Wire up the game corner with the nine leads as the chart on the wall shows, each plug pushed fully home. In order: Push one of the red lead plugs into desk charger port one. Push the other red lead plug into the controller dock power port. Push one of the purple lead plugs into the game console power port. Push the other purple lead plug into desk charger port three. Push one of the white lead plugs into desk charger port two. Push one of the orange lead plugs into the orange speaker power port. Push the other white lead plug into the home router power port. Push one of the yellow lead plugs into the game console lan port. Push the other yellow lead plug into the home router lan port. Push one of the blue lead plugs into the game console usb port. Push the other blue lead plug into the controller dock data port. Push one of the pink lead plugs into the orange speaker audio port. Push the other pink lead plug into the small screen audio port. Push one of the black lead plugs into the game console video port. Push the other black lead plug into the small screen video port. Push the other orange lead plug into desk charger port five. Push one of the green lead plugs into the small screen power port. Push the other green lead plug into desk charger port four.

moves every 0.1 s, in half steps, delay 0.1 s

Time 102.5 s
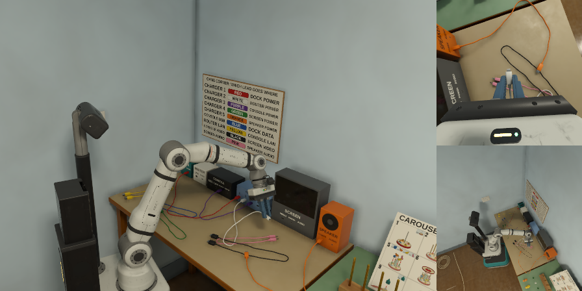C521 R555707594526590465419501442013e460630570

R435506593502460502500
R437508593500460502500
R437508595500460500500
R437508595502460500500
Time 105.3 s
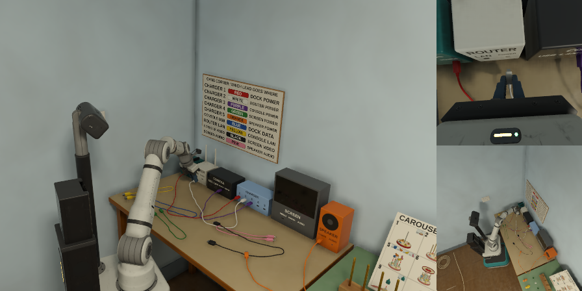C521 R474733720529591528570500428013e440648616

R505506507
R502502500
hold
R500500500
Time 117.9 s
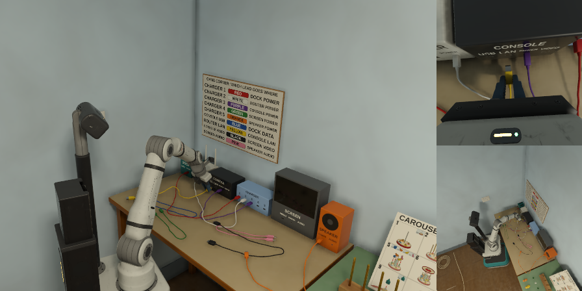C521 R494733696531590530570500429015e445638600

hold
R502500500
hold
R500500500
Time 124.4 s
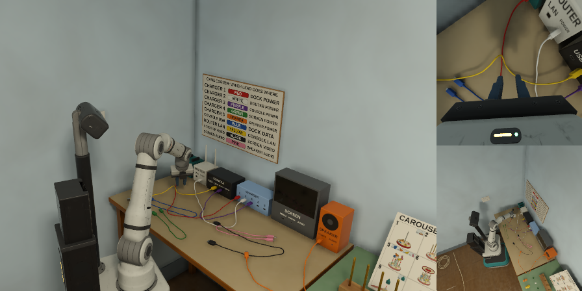C521 R451723689487593535593498538027e436629587

R415500482502434500500
R414500480502432502500
R416500480502432502500
R418500480502434502500
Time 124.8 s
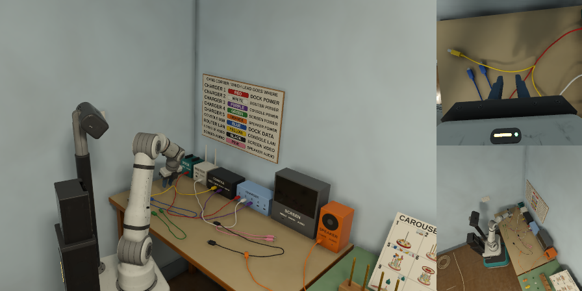C521 R433724685471592526564498577027e433629587

R416500480500434502500
R416502480500434504500
R418502478500432504500
R420502479500432502500
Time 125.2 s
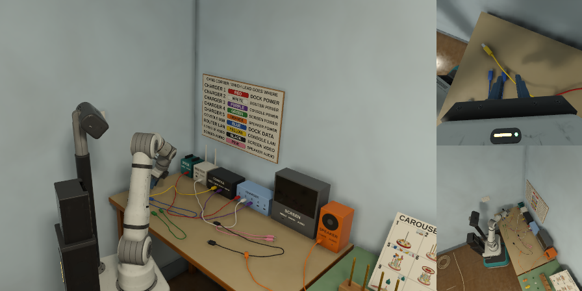C521 R416724681461591509520499598027e430631591

R422506477500434502500
R424522479500438504500
R438538483500448504500
R465548490500470502500
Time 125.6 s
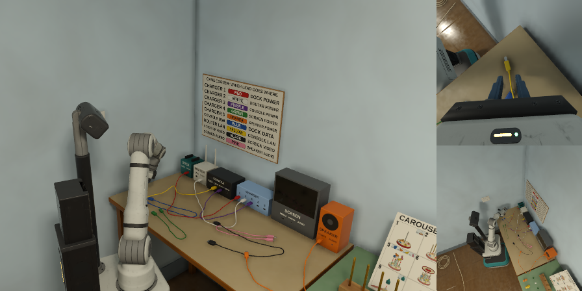C521 R400728676459591491475499597027e425634597

R488544497500488500500
R498526500
R498510500
hold
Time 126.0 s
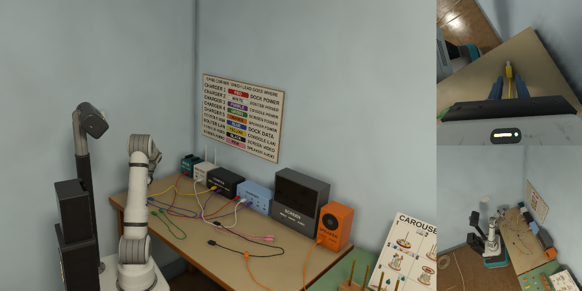C521 R398735676460591489470499595027e425635601

hold
hold
R490506497498498502500
R478514496
R480522496498498502500
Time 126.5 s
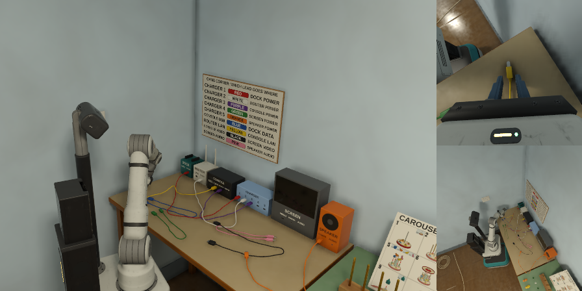C521 R397736675459590487469499595027e424636602

R488524497
R496520498
R496512498
R498506500
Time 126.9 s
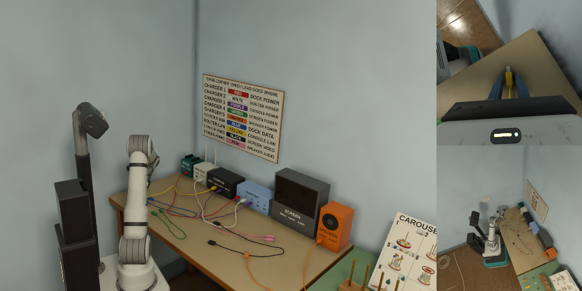C521 R395740675459590487469500595027e423637603

hold
R500504500500500500481
hold
hold
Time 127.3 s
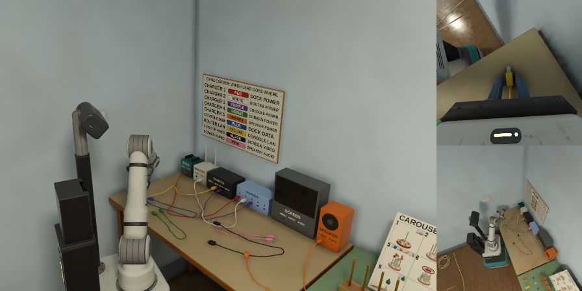C521 R395740675459590486469500595024e423637603

hold
hold
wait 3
R498500502502500500510
R498496502
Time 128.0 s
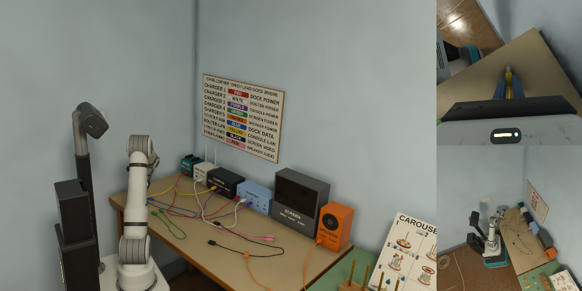C521 R395740675459590486469500595013e423637603

hold
R502494500500500500504
R506486503
R510474503
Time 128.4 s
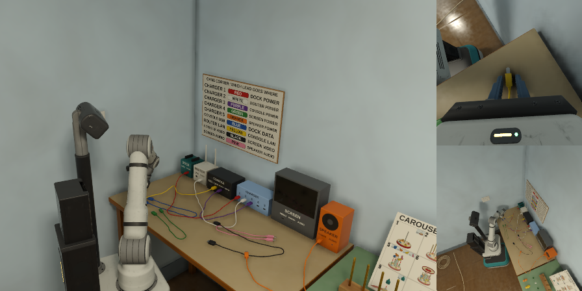C521 R395739675459590487469500595027e423637603

R512472503
R510476503
R506484501
R502490500
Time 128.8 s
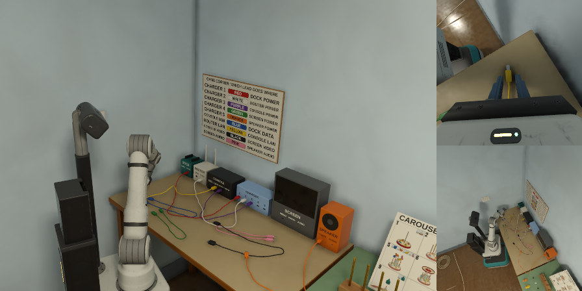C521 R397734676459590487469500595027e424636601

hold
hold
hold
R499504494510500503490
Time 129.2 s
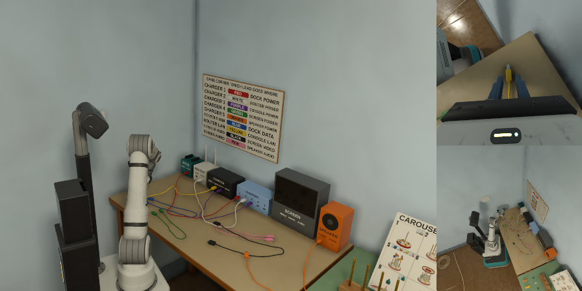C521 R397733676459590487469500595027e424636601

R497508488521498506500
R498508484527498509500
R498508484525498509500
R500508486525498509500
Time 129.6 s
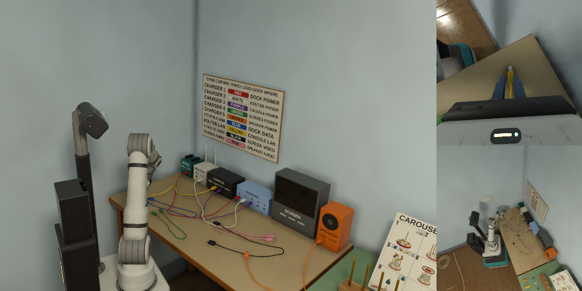C521 R396735673454589501468482593017e425632593

R498508486523498507500
R499510492516500504500
R498508496
R500506502
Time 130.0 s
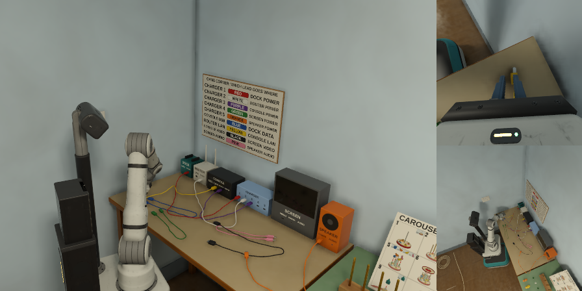C521 R396737671450586511468470590017e426630589

R498502504
R497500510
R494498515
R492498519
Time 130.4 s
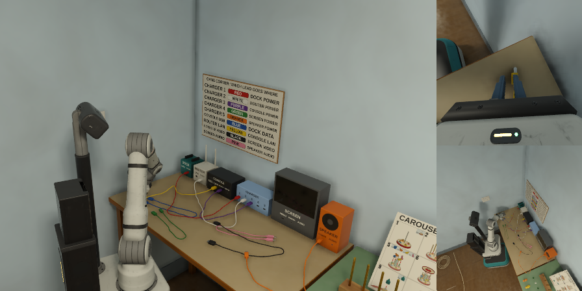C521 R395737673450586511468470590017e426631591

R492500519
R494502517
R494506517
R494508513
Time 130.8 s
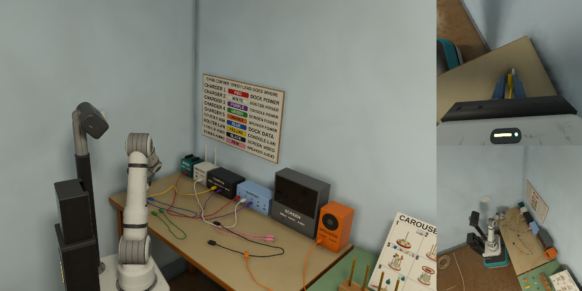C521 R394737677450586511468470590017e425632594

R497506508498500500500
R497504506484500496500
R500506504471500491500
R500510502465500488500
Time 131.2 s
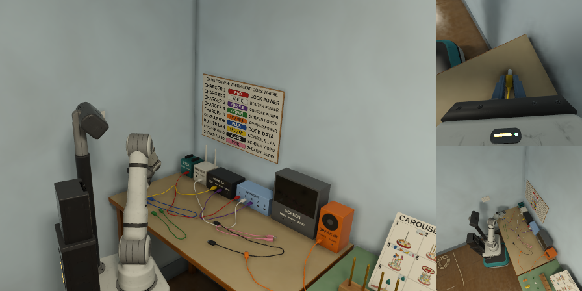C521 R393738678453588502468481593017e424635599

R500512500469500488500
R500512500479500492500
R500506500488500497491
R500504500494500499500
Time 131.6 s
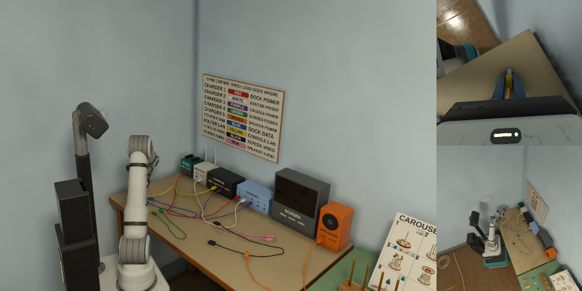C521 R394740678459590487467499594017e423639606

hold
hold
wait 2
R498500500502500500510
R498496500
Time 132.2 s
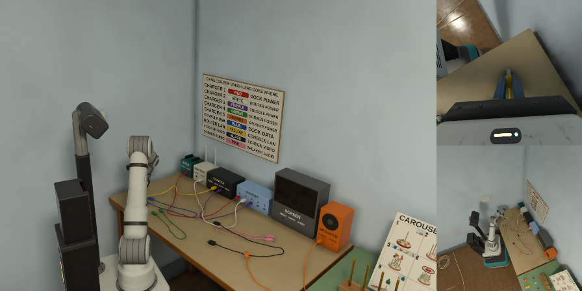C521 R394740678459590485467500594013e423639606

hold
R502494500500500500512
R509486495
R515474490
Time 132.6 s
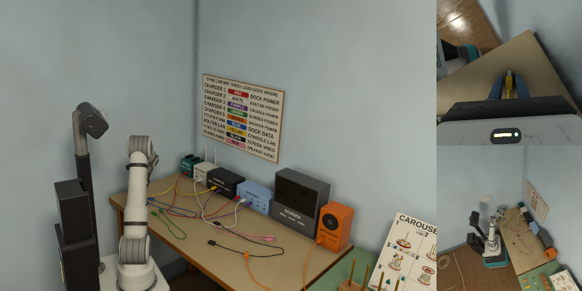C521 R394739678459590486467500594027e423638605

R518472486
R514476487
R507484493
R502490498
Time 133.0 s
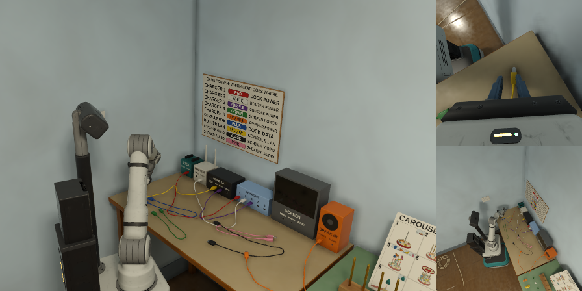C521 R397734675459590486467500594027e424636601

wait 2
R500500500
hold
R500500502498500500489
R497504508490504497500
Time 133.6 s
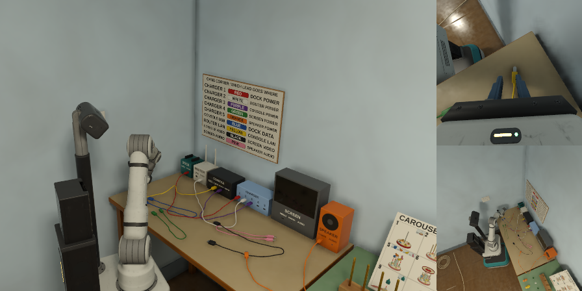C521 R397733675459590486467500594027e424636601

R494508517481508494500
R493510523475510491500
R491508523473508493500
R492508521473508493500
